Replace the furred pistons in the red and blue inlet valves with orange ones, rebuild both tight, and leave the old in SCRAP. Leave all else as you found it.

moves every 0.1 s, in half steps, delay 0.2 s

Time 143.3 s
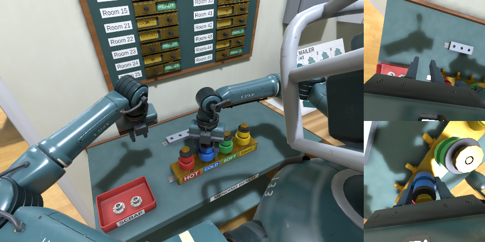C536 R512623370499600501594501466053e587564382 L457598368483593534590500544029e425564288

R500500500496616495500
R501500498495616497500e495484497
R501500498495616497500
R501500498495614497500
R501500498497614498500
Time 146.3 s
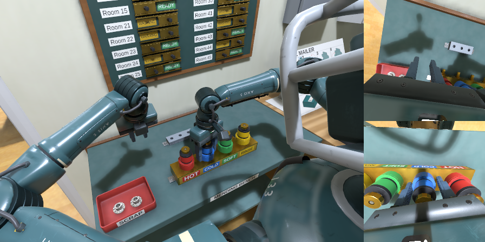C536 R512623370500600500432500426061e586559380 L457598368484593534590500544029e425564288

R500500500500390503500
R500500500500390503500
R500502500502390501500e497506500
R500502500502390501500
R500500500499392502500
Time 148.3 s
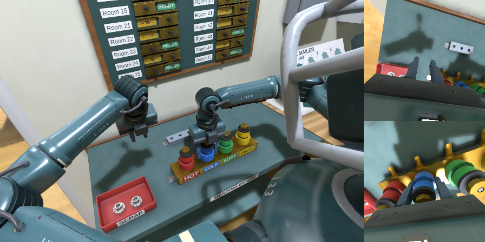C536 R512623370500600500597500525053e587567382 L457598368484593534590500544029e425563288

R500500500500608497500
R500500500498608496500
R500500500498608496500
R500500500498608496500e495484497
R500500500497608498500
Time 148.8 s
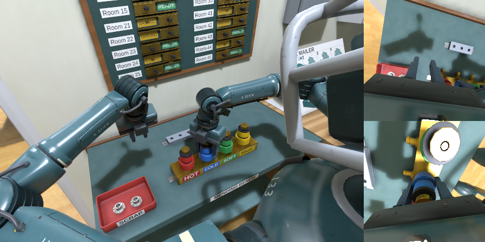C536 R512623370499600501575501434053e587564382 L457598368484593534590500544029e425564288

R501500498495608497500
R501500498495608497500
R500500497497608498500
R500500497496608499500
R500500497496608499500
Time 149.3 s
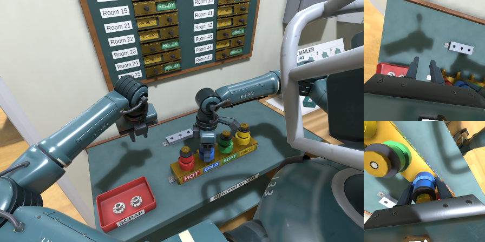C536 R512624370500600502487501401053e586561381 L457598368483593534590500544029e425563288

R500500497496608499500e501482496
R500500497496608499500
R500500497497602500500
R500500497497574500500
R500500497497546500500
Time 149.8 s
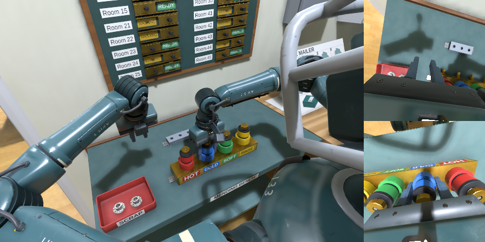C536 R512624370500600501410501456053e586557380 L457598368484593534590500544029e425563288

R500500497497530500500
R500500497498528499500
R500500497498526499500
R500500497498526499500
R500500497498526499500
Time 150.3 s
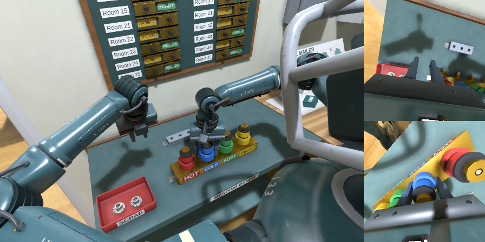C536 R512624370500600500400500501053e586555379 L457598368483593534590500544029e425563288

R500500497498528499500
R500500497498528499500
R500500497498528499500
R500500497498528499500
R500500497498528499500
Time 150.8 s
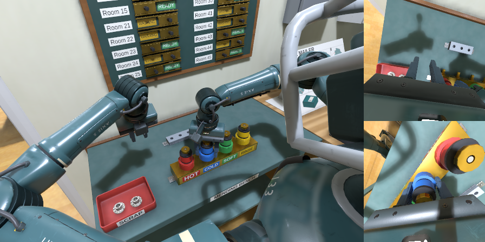C536 R512624370500600501403500525053e586554379 L457598368483593534590500544029e425563288

R500500497498522499500
R500500500500500500500
hold
hold
hold
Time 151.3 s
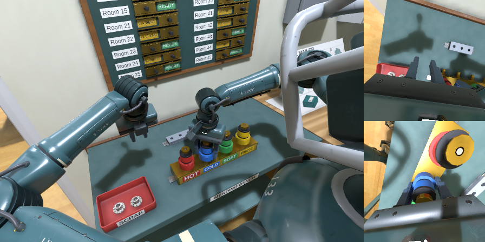C536 R512624370500600500408500540053e585553379 L457598368484593534590500544029e425563288

hold
R500500500500496500512
hold
hold
hold
hold
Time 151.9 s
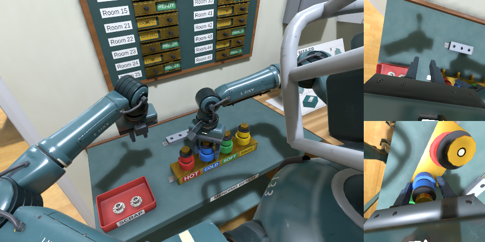C536 R512624370500600500408500538065e585553379 L457598368484593534590500544029e425563288

R500492500
R500482500
R500458500
R502436501
R502418501
R501410498
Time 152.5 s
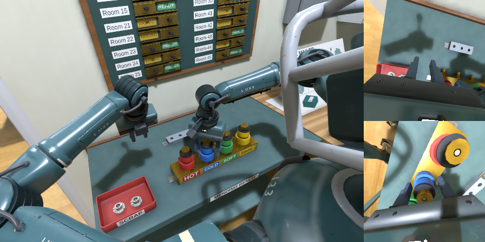C536 R512619370500600500407500538065e586552378 L457598368484593534590500544029e425563288

R506410485
R515418469
R523430457500498500500
R524440451
R519456462
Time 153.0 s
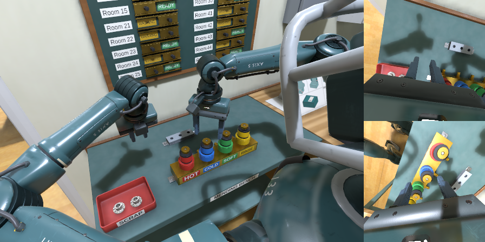C536 R514597367500600500407500538065e589542375 L457598368484593534590500544029e425563288

R511468478
R504482491
hold
R500500500
hold
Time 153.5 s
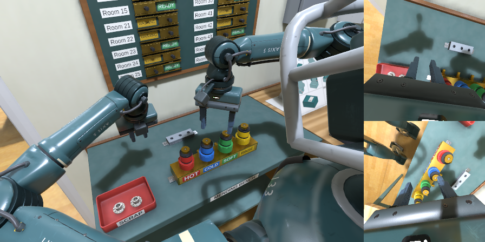C536 R518586359500600501407499537065e592536372 L457598368484593534590500544029e425563288

hold
hold
hold
hold
hold
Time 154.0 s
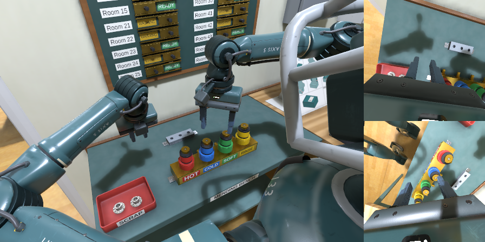C536 R518586358500600500407500537065e592536372 L457598368484593534590500544029e425563288

hold
hold
hold
hold
hold
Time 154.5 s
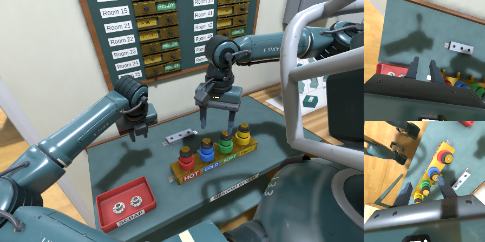C536 R518586359500600500407500537065e592536372 L457598368484593534590500544029e425563288

done
